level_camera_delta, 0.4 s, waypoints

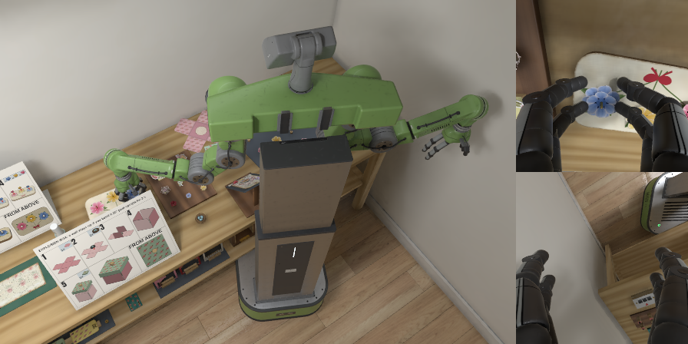R 718 1349 962, 1 100 0, -99 1 -12, 126, tips 18 -74 147, 18 74 147, -18 74 147, -18 -74 147. L -505 1557 887, 0 100 0, -82 0 -57, 35, tips 18 25 146, 18 -26 146, -18 -26 146, -18 26 147. Base. Camera 1602, 0 84 54, 100 0 0

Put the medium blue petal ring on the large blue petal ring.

R500500500500500500500m500500500 L498500499500517500499t500500500i500500500m500501501r500499500 B500500500
